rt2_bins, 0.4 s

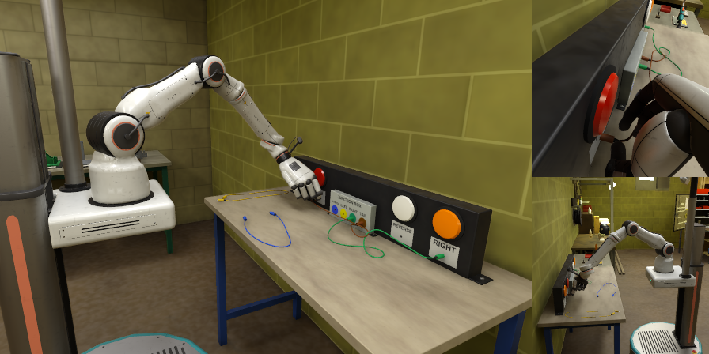R 783 99 39, 44 3 -90, -2 -100 -5, 9, tips 24 45 155, 25 89 157, 9 63 101, -14 58 89, -31 56 81. Base. Camera 23 -972 452, 44 87 -24, 89 -45 1

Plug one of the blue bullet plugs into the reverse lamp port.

0 103 127 146 128 128 128 236 128 128 128 128 128 128 128 128 129 128 128 130 129 128 129 128 128 128
